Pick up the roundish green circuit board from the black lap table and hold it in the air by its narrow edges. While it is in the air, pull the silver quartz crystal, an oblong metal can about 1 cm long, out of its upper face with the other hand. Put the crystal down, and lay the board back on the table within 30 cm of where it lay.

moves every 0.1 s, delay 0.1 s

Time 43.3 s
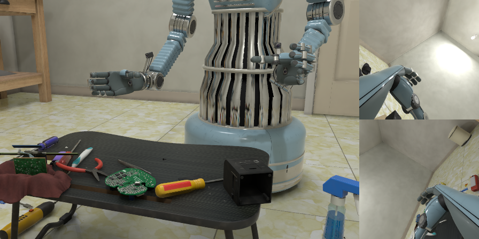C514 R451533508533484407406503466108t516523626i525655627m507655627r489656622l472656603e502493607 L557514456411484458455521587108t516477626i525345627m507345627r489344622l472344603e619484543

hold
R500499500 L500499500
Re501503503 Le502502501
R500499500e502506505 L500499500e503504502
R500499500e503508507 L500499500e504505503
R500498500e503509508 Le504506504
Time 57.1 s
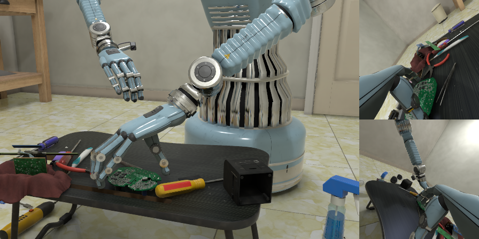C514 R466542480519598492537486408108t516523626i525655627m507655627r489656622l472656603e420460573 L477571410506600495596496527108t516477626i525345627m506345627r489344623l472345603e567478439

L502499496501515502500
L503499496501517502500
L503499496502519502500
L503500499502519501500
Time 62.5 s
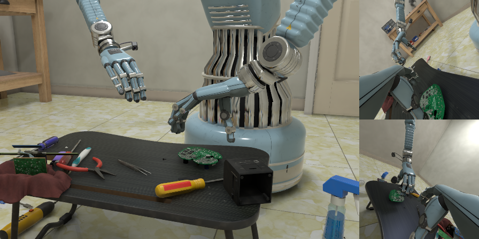C514 R469542477518598492539486409108t516523626i525655627m507655627r489656622l472656603e419460569 L516555443493599493586503450108t516477626i525345627m506345628r489344623l472344603e585447430

R532498471500494504500 L526479495491509508500
R534501469501493505500 L526482496491509508500
R534502469500493505500 L525483496491509508500
R534503469500493505500 L525484495491509508500
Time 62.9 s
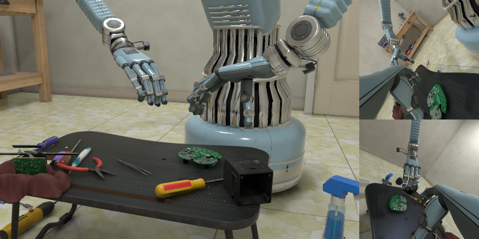C514 R482542465512599495549489413108t516523626i525655627m507655627r489656622l472656603e420458548 L526545440479596481578505438108t516477626i525345627m506345628r489344622l472344603e598439434

R535507469500492505500e520496445 L526486495490509508500
R534510469500492505500e524499448 L527486495490508508500
R532515471499493505500e527505455 L527486495490507508500
R530520473499493505500 L528485494489507508500
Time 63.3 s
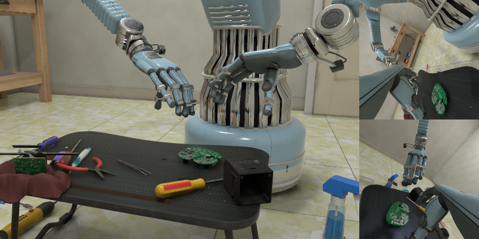C514 R497546452505600496559494420108t516523626i525655627m507655627r489656622l472656603e429457524 L537538438464588471568504427108t516477626i525345627m506345628r489344622l472344603e608434439

R526525478499493504500 L530485494489507507500
R521527483499493504500 L530485494490507506500
R514526489500494503500 L525488495493505505500
R508521494500496502500 L518491495495503504500
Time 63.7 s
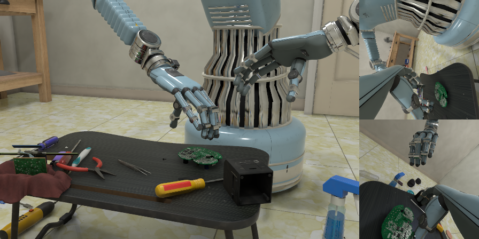C514 R508556442499600496568497427108t516523626i525655627m507655627r489656622l472656603e442463510 L549531435451578462560498420108t516477626i525345627m506345628r489344622l472344603e616429445

R503512499 L509495497
L503498500
hold
R500499500
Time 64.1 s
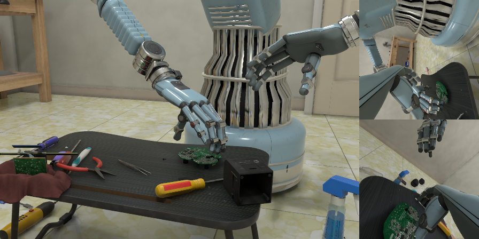C514 R510562440497600496571499430108t516523626i525655627m507655627r489656622l472656603e446468508 L554528434447574460558497418108t516477626i525345627m506345628r489344622l472344603e618427447

hold
Li499500500m500508501r500502500
Li496500500m499535499r499521504l501510507
Li493500500m499571479r499567492l504547517
Li493500500m500571461r501581466l508583497
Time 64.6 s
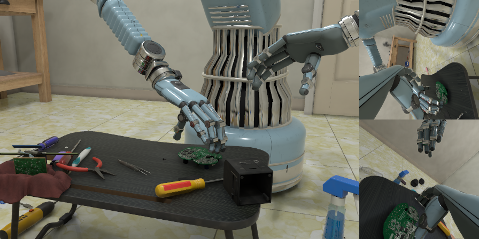C514 R510562440498600496571499429108t516523626i525655627m507655627r489656622l472656603e446468508 L554529434447575460558497419104t516477626i522345627m506368628r488357625l473350608e618427447

Lm502547458r502563451l508581458
Lr502528462l504546447
Lm501505489r501508483l501512463
Lt500501499m500502496r501502495l501501490
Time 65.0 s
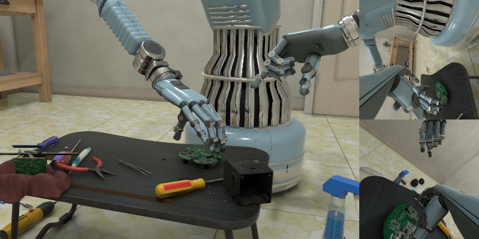C514 R510562440498600496571499429108t516523626i525655627m507655627r489656622l472656603e446468508 L554529434447575460558497419074t516478626i517345627m507430584r490435578l479439571e618427447

Lt500501499r501501497l501500497
Lt500500499r500501497l501500497
R500501500 L499499501499501500500t500496499i500506500r500501496
R500509500 L498499503497502502500t500494502i500513500
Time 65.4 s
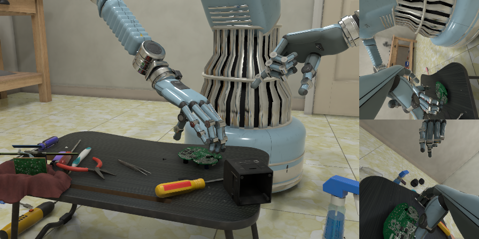C514 R510562440498600496571499429108t516523626i525655627m507655627r489656622l472656603e446468508 L554529434447575460558497418070t516474627i517345627m507431582r490437574l479439564e618427447

R501517501 L496498506495503503500t500491501i500512500
R501519501 L495498508494503503500t500490500i500512500
R500516500 L496497507494502503500t500487499i500512500
R500510500 L498498505497502502500i500512500
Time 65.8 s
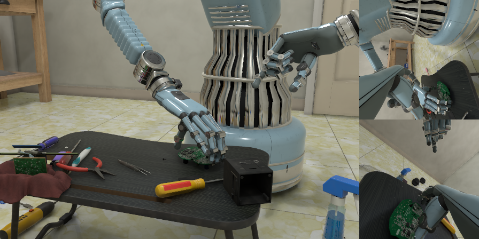C514 R511569440498600496571499430108t516523626i525655627m507655627r489656622l472656603e448473510 L552528436442569456555493417051t517464628i517361627m507431582r491437572l479439563e619426448

Li500512500
L500500500t500495499i500512500
Lt500492500i500512500
Lt500488500i500512500
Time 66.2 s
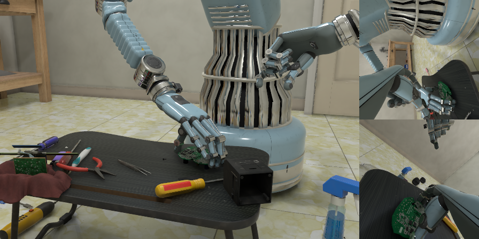C514 R511571440498600496571499429108t516523626i525655627m507655627r489656622l472656603e450476511 L552527437441568456554492416036t517456628i517377627m507431582r491437572l479439563e619426448

Rt500504500i500495500m500495500r500495500l500497502 Lt500488500i500512500
Rt500505500 Lt499488499i499512500
Rt500505500i500495500m500495500r500495500l500497502 Lt499488499i500510500
Rt500499500i500501500m500495500r500495500l500493501 Lt499488499i500505500
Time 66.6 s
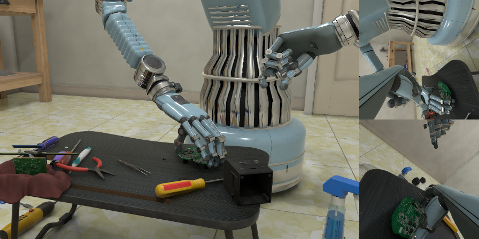C514 R511571440498600496571499429108t516527626i525651627m506651627r489651622l472653605e450476511 L552527437441568456554492416015t517443628i516391627m507430582r491437572l479439563e619426448

Rt500501500i500498501m500499500r500495500l500496501 Lt499489501i500503500
Rt500503501i500496502 Lt499489499i500502500
Rt500505501i500496501 Lt499495501i500504500r500500499l501500499
Rm500499501r500499500 Lt499501498i501505499m500501496r500500496l501500497
Lt498500501i500501500m500501500r500500499l501500500
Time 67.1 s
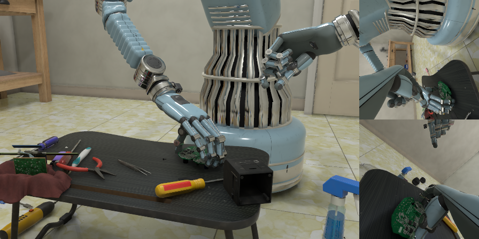C514 R511571440498600496571499429107t516527627i525651628m506650627r489646622l472649606e450476511 L552527437441568456554492416000t518430628i516394627m507431582r491437572l480439563e619426448

Lt498498500i500501500m500499500l500500501
Rt500503500m500498500 Li500502500m501500498r500500499l500500499
R500499500 L500499501t498498498i499500500m500499500r499500500l500500501
R500496500 L497498504499500501500t498500499
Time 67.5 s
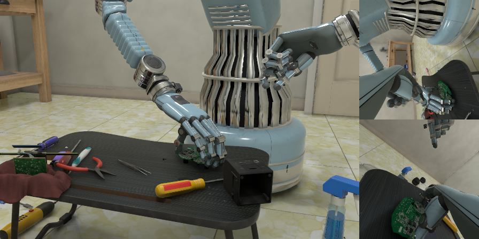C514 R511571440498600496571499429107t516528627i525651627m506651628r489646622l472649606e450476511 L552527437441568456554492416000t518427628i517396627m507432582r491437571l479439562e619426448

R500491500 L493497509r500500501
R499486500499500498500 L490496513498501501500
R499482501499501497500 L487496515497502502500
R499478501499501496500 L484496517497502502500
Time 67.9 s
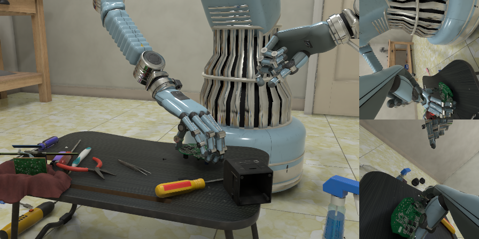C514 R511567440499600495571497430106t516528626i525651627m506650627r489646622l472649606e448474511 L549526440440566455553491416000t518425627i516395627m506432582r491437572l479439563e620425449

R499474500498500494500 L482496518497502502500t498501500i500501500
R498472501498500493500 L481497517496502502500l501500500
R498471502498501492500 L480499515496502502500
R498471501498501492500 L479502511497502502500
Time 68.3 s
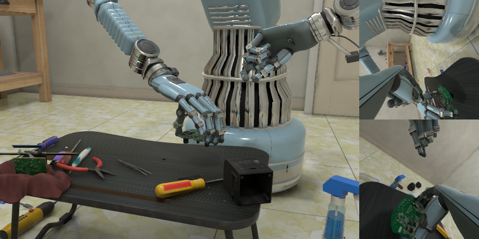C514 R510557440507600493570490429106t516528626i525651627m506650627r489646622l472649606e442470514 L541525447437562453551488415000t518425627i517395627m506432582r491437572l479439563e620425448

R498473502499501492500 L479505507497501502500t498502500
R498476502499500493500 L482507503497501502500
R499479503499500495500 L485507500498501502500t498501500e488510489
R499484504500500497500 L489507497498501501500e488507490
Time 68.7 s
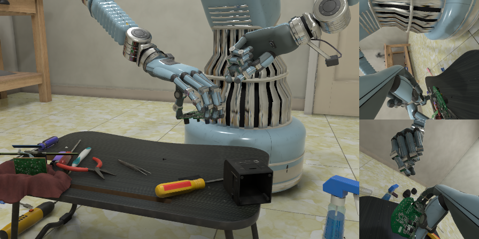C514 R510544441518598490567481429106t516528626i525651627m506650627r489646622l472649606e436468520 L532527450434558452550485415000t518426627i517395627m506432582r491437572l479439562e616429445

R498489505500500497500 L493506497498501501500e492506494
R498495504 L496504498
hold
R501499500
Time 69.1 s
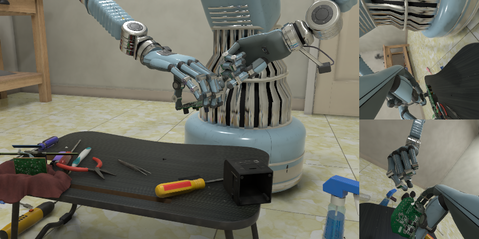C514 R509540442522597490566478428106t516528626i525651627m506650627r489646622l472649606e433466522 L528530449433556451549484414000t517427627i517395627m506432582r491437572l479439562e613432442

hold
hold
hold
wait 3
R500500501 L492503495499501501500
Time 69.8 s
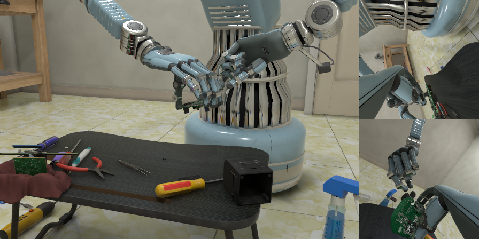C514 R510539442522597490566478429106t516528626i525651627m506650627r489646622l472649606e433466522 L528529449433556451549484414000t517427627i517395627m506432582r491437572l479439562e613432442

L485507490498501502500
L481509489498501502500
L482508490498501502500
L485507490
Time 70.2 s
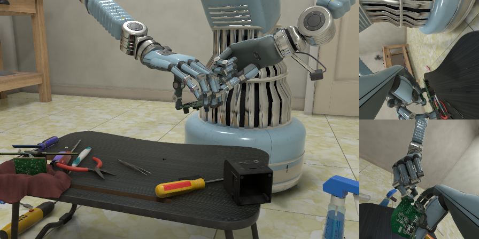C514 R510540443522597490566478428106t516528626i525651627m506650627r489646622l472649606e433466522 L522532445431553451548483414000t517427627i517395627m506432582r491437572l479439562e608436439

L488507492
L492507495
L496506497
hold
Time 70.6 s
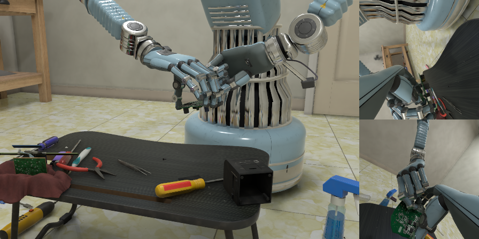C514 R510540443522597490566478428106t516528626i525651627m506650627r489646622l472649606e433466522 L517536442430552451548483414000t517427627i517395627m506432582r491437572l479439562e604440436

L500500500
R500499500
hold
Lt499496500i501505500
Lt499494499i500505500
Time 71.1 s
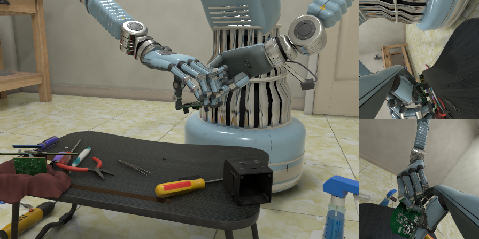C514 R510540442522597490566478429106t516528626i525651627m506650627r489646622l472649606e433466522 L517536441430552451548483414000t517427627i517395627m506432582r491437572l479439562e603441436

Li500505500
Lt499500499i500505500
hold
Li501505500
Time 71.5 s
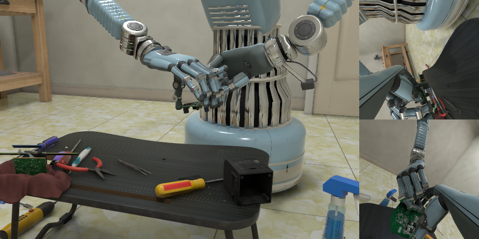C514 R510540442522597490566478429106t516528626i525651627m506650627r489646622l472649606e433466522 L517536441430552451548483414000t517424627i517398628m506430582r491437572l479439562e603441436

L500500500t499497500i501505500
Lt499495500i501505500
Li501505500
Lt499500499i499500499
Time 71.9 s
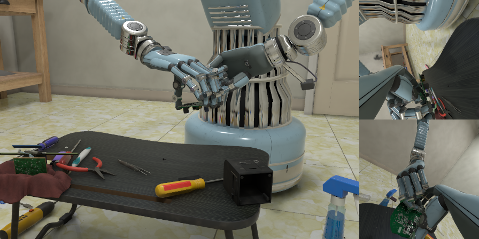C514 R510540442522597490566478428106t516528626i525651627m506650627r489646622l472649606e433466522 L517536441430552451548483414000t517425627i518402628m506430582r491437572l479439562e603441436

Lt499494498i499501499
Lt499494498i500504499m501502499r500500499l501500499
Lt499492498i501506499m501501496r500501496l501500496
Lt499494498
